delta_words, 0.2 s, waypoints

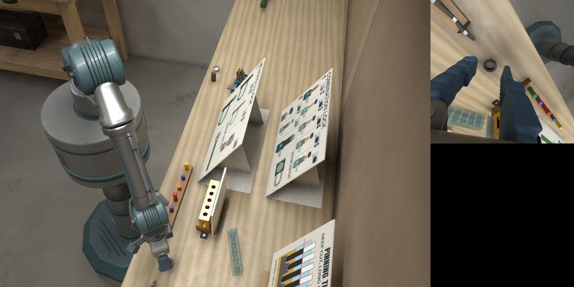R -178 1132 525, -3 100 9, -35 -9 93, 47. Base. Camera 1200, -1 77 64, 100 1 0

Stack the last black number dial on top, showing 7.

R left 2 down 21 near 9 tipnear 1 B500500500
